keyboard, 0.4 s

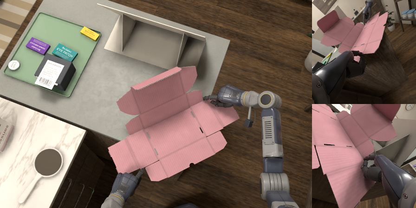R 268 1217 440, -22 97 10, -87 -24 42, 0, tips 33 78 94, 28 110 122, 6 40 64, -10 37 58, -22 37 54. L -84 1217 111, 8 98 19, -42 20 -88, 0, tips 32 -78 94, 29 -110 122, 5 -40 64, -10 -38 59, -22 -38 55. Base. Camera 2096, 0 94 34, 100 0 0

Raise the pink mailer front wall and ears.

R> index 0 1 0 B 3 15 -1.5
